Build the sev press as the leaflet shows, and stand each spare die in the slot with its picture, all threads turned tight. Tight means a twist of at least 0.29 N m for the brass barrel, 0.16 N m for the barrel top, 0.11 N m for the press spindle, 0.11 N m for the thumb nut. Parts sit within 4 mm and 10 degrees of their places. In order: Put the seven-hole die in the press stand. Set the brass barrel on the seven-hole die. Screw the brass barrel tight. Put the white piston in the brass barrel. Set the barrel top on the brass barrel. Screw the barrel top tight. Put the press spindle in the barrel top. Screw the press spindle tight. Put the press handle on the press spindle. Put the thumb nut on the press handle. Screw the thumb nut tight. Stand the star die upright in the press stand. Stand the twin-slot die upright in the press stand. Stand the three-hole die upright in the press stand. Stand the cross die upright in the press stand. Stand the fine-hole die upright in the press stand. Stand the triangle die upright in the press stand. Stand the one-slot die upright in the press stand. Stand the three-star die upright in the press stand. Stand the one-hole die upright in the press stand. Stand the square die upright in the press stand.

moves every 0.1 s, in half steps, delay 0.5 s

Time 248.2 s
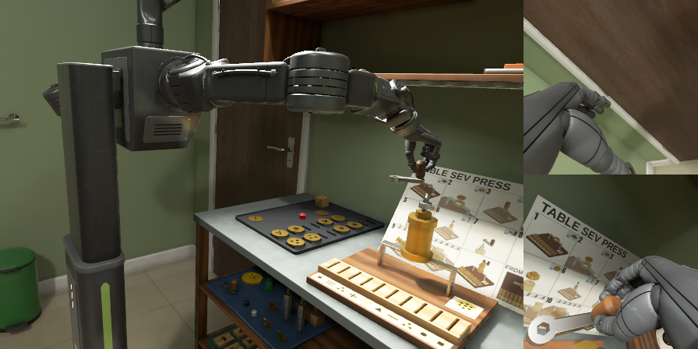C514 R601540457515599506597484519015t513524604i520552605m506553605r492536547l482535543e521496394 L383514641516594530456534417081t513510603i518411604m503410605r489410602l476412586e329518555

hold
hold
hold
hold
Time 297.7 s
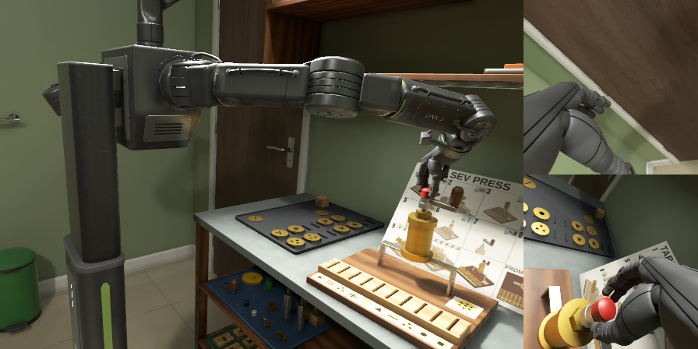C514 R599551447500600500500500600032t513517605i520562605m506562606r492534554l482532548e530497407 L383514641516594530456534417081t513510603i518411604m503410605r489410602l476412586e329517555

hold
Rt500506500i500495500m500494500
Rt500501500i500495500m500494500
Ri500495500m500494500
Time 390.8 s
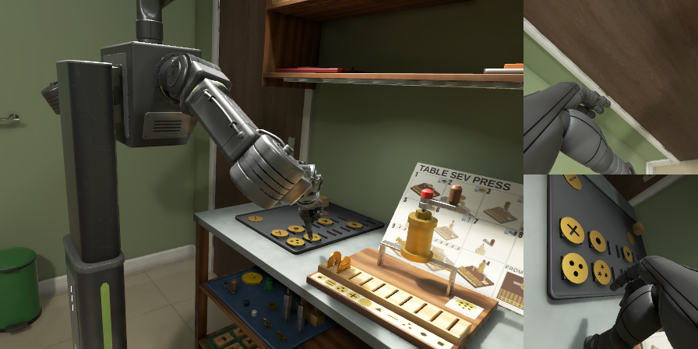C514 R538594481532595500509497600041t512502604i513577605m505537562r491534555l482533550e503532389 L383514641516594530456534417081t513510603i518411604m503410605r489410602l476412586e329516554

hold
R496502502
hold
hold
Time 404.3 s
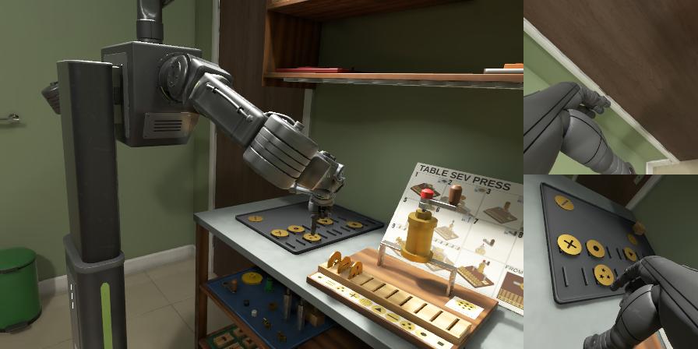C514 R538589478503600502510498599042t512502604i513576605m505536562r492534556l482532550e508525389 L383514641516594530456534417081t513510603i518411604m503410605r489410602l476412586e329516554

R455546559518458456500
R470538541513468469500
R482524524508480479500
R491512511
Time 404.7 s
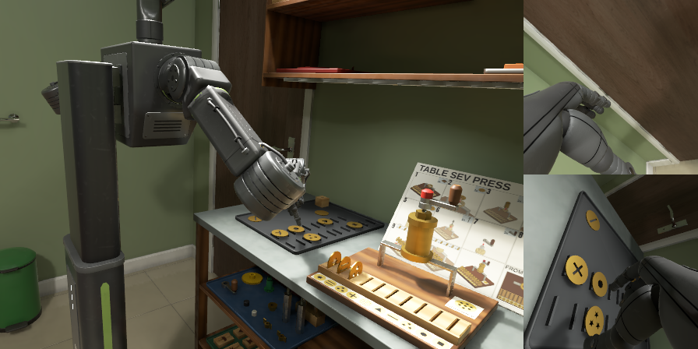C514 R528591497540591513475497597042t512502604i513576605m505536562r492534556l482532550e504542397 L383514641516594530456534417081t513510603i518411604m503410605r489410602l476412586e329516554

hold
hold
hold
hold
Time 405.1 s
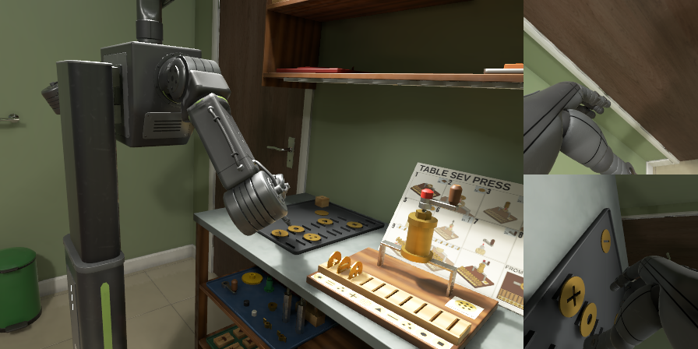C514 R520598509558574534450499587042t512502604i513576605m505536562r492534556l482532550e499551403 L383515641516594530456534417081t513510603i518411604m503410605r489410602l476412586e329516554

hold
R502500498
hold
R502500498
hold
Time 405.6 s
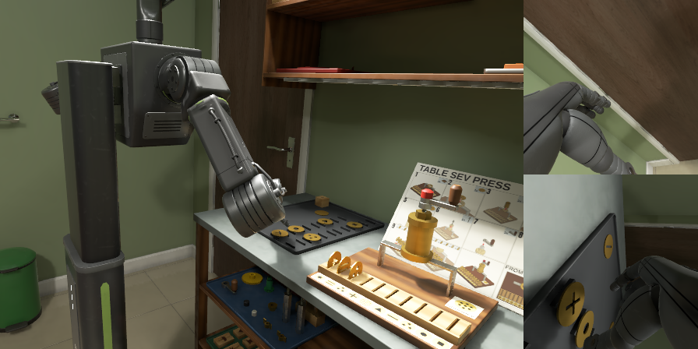C514 R519600511559571538446500584042t512502604i513576605m505536562r492534556l482532550e499552404 L383515641516594530456534417081t513510603i518411604m503410605r489410602l476412586e329516554

hold
R502508498
R502516498
R502528498
R500538498
R500544498
R500542498
R500532498
R500522498
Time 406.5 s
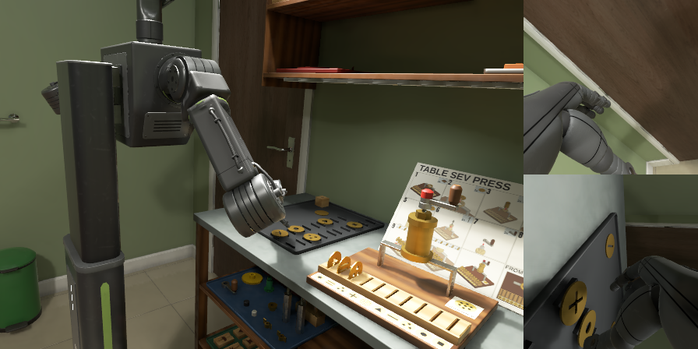C514 R519601511559571538446500584042t512502604i513576605m505536562r492534556l482532550e499552404 L383515641516594530456534417081t513510603i518411604m503410605r489410602l476412586e329516554

hold
hold
hold
hold
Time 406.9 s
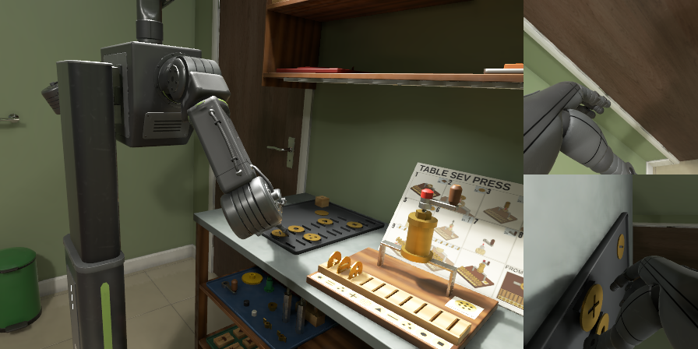C514 R519607511559571538446500584042t512502604i513576605m505536562r492534556l482532550e498554405 L383515641516594530456534417081t513510603i518411604m503410605r489410602l476412586e329516554

Rt500505500i500496500
hold
Rt500505500i500496500
Rt500504500i500496500
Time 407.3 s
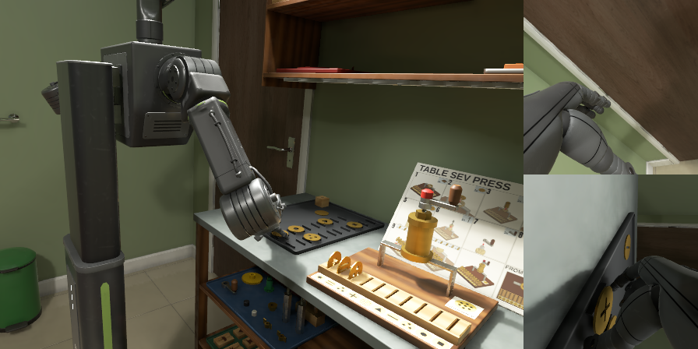C514 R519610511559571538446500584042t512502604i513576605m505536562r492534556l482532550e497554406 L383515641516594530456534417081t513510603i518411604m503410605r489410602l476412586e329516554

Rt500504500i500496500
Rt500499500i500500499
Rt500504500i500496500m500500499r500500499l500500499
Ri500495500m500500498r500500497l500500498
Rt500506500i500494500m500500497
Rt501506500m500500497r500500497l501500498
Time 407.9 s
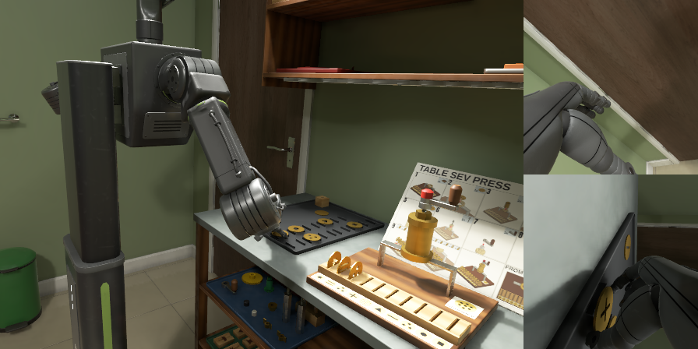C514 R519610511559571538446500584034t512507604i513572605m505536562r492534556l482532550e497554406 L383515641516594530456534417081t513510603i518411604m503410605r489410602l476412586e329516554

Rl501501498
Rm500500498r500500498
Rt500506500r500501498l500501499
hold
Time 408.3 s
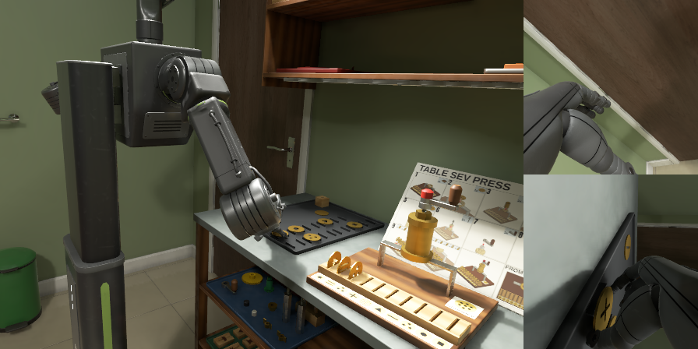C514 R519610511559571538446500584033t512508604i513571605m505536561r492534555l482533549e497554406 L383515641516594530456534417081t513510603i518411604m503410605r489410602l476412586e329516554

hold
R500498498t500510499i501490499m500501499l500500499
R500494498t500512499i501488499m500500498r499501498l500500498
R500484498t501513499m500500497
R500474498r500500498
R500470498m500501498r500501498l500501499
R502474498l500501499
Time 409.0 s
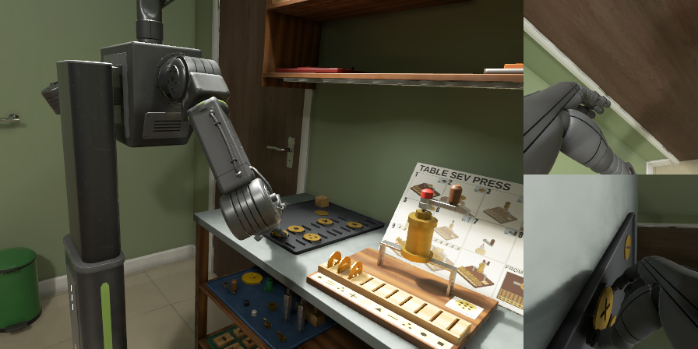C514 R519610511559571538446500584033t512508605i512570605m505536557r492535551l482534546e497554406 L383515641516594530456534417081t513510603i518411604m503410605r489410602l476412586e329516554

R500482500
hold
hold
hold
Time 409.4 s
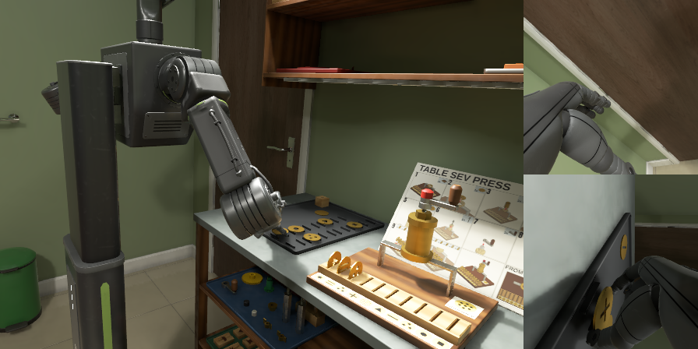C514 R519608511559571538446500584032t512509605i513570605m505537554r492535548l482534544e497554405 L383515641516594530456534417081t513510603i518411604m503410605r489410602l476412586e329516554

hold
Re490506499
Re480510500
R502500498e474514501
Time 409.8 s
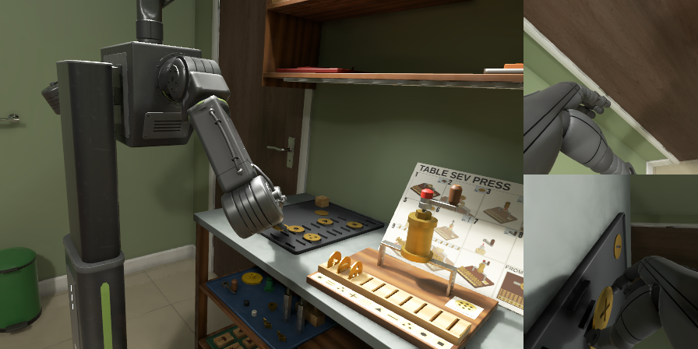C514 R519605511559571538446500584032t513509605i513570605m505538553r491536547l482535543e498553404 L383515641516594530456534417081t513510603i518411604m503410605r489410602l476412586e329516554

R505496491500504504500e478510496
R510490481497510508500
R523480464492520519500
R535470446487528529500
R551460427484538542500
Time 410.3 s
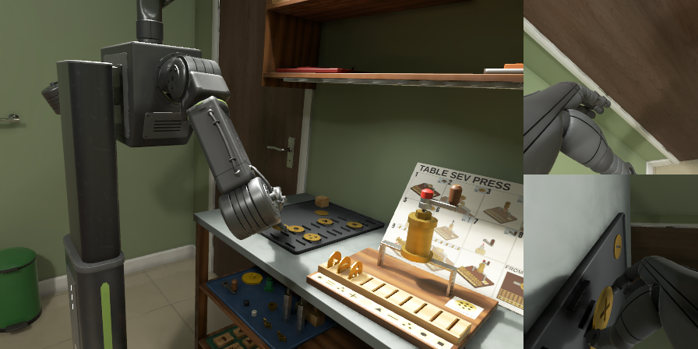C514 R519605511559571538446500584032t513509605i513570605m505538553r491536547l482535543e497554404 L383514641516594530456534417081t513510603i518411604m503410605r489410602l476412586e329516554

R562454412483548552500
R569450401483554558500
R572448395486556562500
R574450390490556563500e539398448
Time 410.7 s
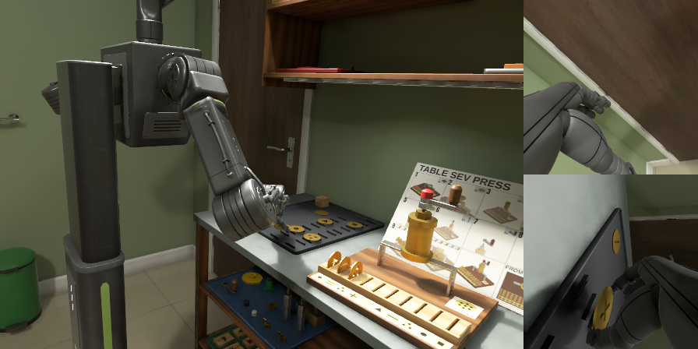C514 R521603507557576532452498588032t513509605i513570605m505538553r491536547l482535543e494554403 L383515641516594530457534417081t513510603i518411604m503410605r489410602l476412586e329516554

R576450390496556565500e535388450
R576452388502556564500e526388455
R578452388506556564500e516398462
R578454388510556561500e497432468
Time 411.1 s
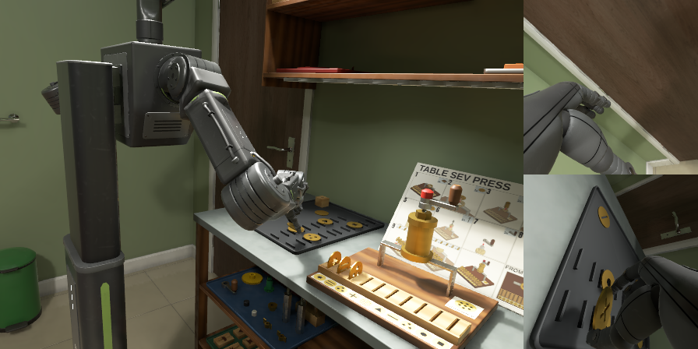C514 R531596492538592512478497597032t513509605i513570605m505538553r491536547l482535543e499545396 L383515641516594530456534417081t513510603i518411604m503410605r489410602l476412586e329516554

R576454388516556561500
R575464386522554560500
R573476382528554558500
R571496383529554555500
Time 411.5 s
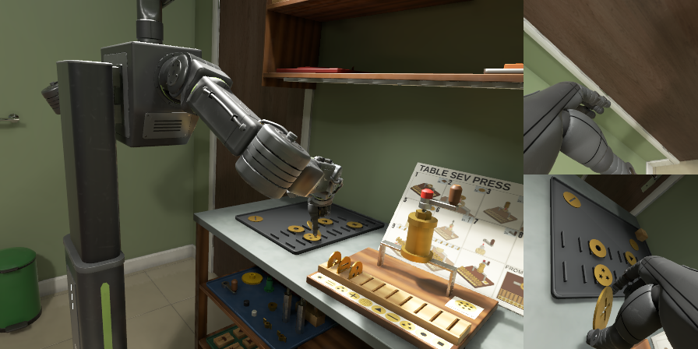C514 R542589473503600503511497599032t513509605i513570605m505538553r491536547l482535543e505527388 L383514641516594530456534417081t513510603i518411604m503410605r489410602l476412586e329516554

R567514385531554551500
R558536398530548543500e506544525
R546554415525538534500e517544534
R530564441518526522500e520544538
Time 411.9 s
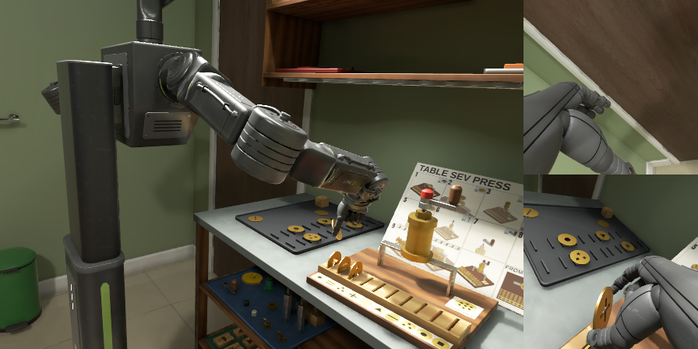C514 R554581455471594516542497590032t513509605i513570605m505538553r491536547l482535543e503520383 L383514641516594530456534417081t513510603i518411604m503410605r489410602l476412586e329516554

R517566466510516515500e518544540
R507556485505508508500e513536533
R502544496t499513499i501488500m500500499l500500499
R500526500
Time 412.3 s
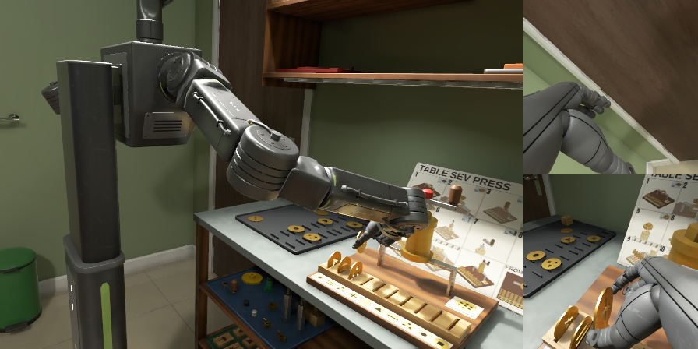C514 R564583438455578543568498574032t513509605i513570605m505538553r491536547l482535543e501527385 L383514641516594530456534417081t513510603i518411604m503410605r489410602l476412586e329516554

hold
R498504500
Rt502512499i501487499
hold
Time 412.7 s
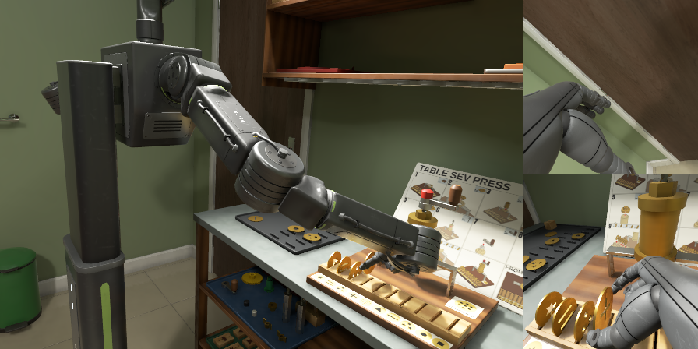C514 R568593432453571553575500567032t512509605i513570605m505538553r491536547l482535543e504534391 L383514641516594530456534417081t513510603i518411604m503410605r489410602l476412586e329516554

hold
hold
hold
hold
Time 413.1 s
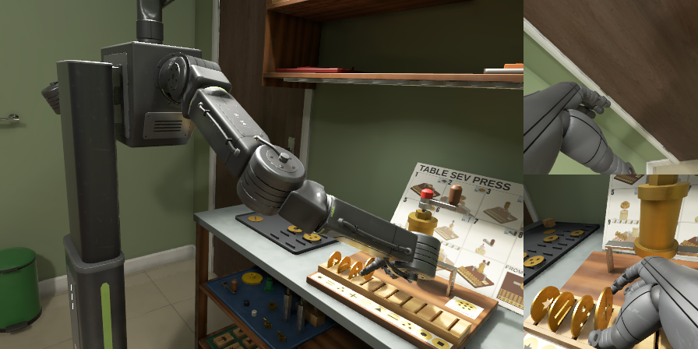C514 R568595432453571553575500567032t511509604i513570606m505537553r491536547l481535542e505536393 L383514641516594530456534417081t513510603i518411604m503410605r489410602l476412586e329516554

hold
R496502500
R496506500
R496512500
R496516500502500502500
R498520500
R498522500t503513499
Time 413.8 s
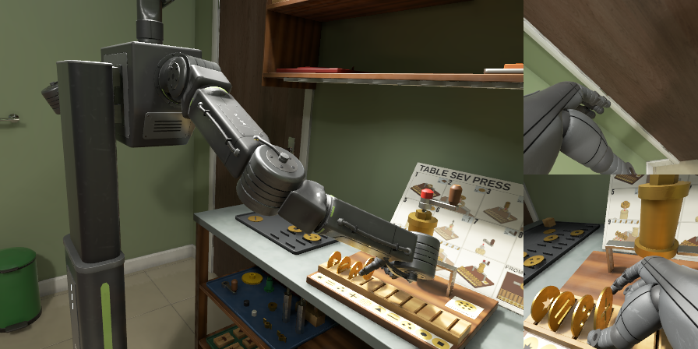C514 R568595432453571553575500567032t511509605i513570606m505537553r491536547l481535542e505536393 L383514641516594530456534417081t513510603i518411604m503410605r489410602l476412586e329516554

R500522500
R498518500
R498512500
hold
